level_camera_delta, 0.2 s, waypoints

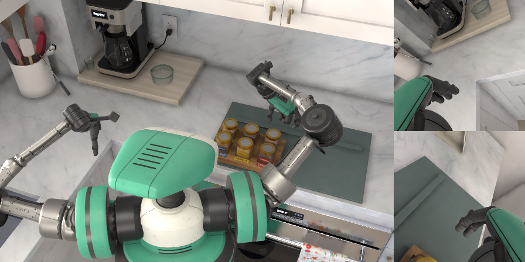R 288 1093 1154, -2 100 0, 95 2 -30, 72, tips 15 3 124, 24 90 125, 6 90 125, -10 41 64, -22 40 58. L -349 1037 1019, 0 100 0, 11 0 -99, 96, tips 15 12 123, 21 -106 124, 4 -106 125, -13 -107 122, -28 -104 102. Base. Camera 1258, -1 70 71, 100 2 0

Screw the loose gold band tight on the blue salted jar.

R532487481500482500501t500500500i500501500m500500500r500500501l500500501 L500500500500500500500 B500500500
